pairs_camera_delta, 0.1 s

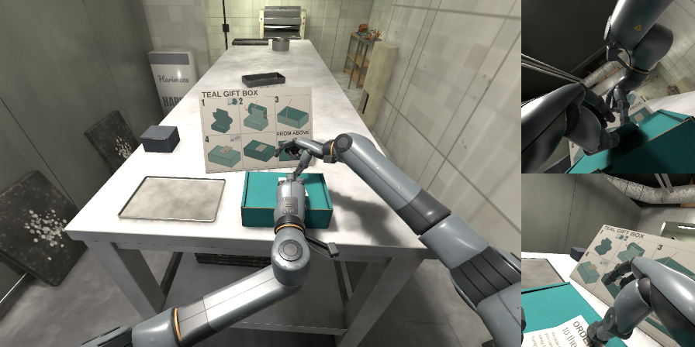R 80 -31 732, -58 58 58, -45 -81 36, 47, tips 20 2 123, 27 87 125, 6 44 75, -13 40 67. L 91 49 627, 10 -6 99, 2 100 6, 17, tips 17 -30 124, 25 -63 124, 6 -63 124, -13 -40 67. Base. Head 3 38. Camera 543, 0 -79 -61

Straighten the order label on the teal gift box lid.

R: position x=+1 y=+7 z=+7 rotation rx=+0.8 ry=-0.1 rz=-0.1 grip=-1 thumb thumb_x=-9 thumb_y=+1 thumb_z=-1 index index_x=+0 index_y=+0 index_z=+0 middle middle_x=+0 middle_y=+0 middle_z=-1 ring ring_x=+0 ring_y=+0 ring_z=+0 | L: position x=+1 y=+5 z=-14 rotation rx=-0.1 ry=+0.1 rz=+0.1 grip=-1 thumb thumb_x=+0 thumb_y=-1 thumb_z=-1 index index_x=+0 index_y=+1 index_z=+1 middle middle_x=+0 middle_y=+0 middle_z=+0 ring ring_x=+0 ring_y=+0 ring_z=-1 | base forward=+0 left=+0 turn_left=+0.0
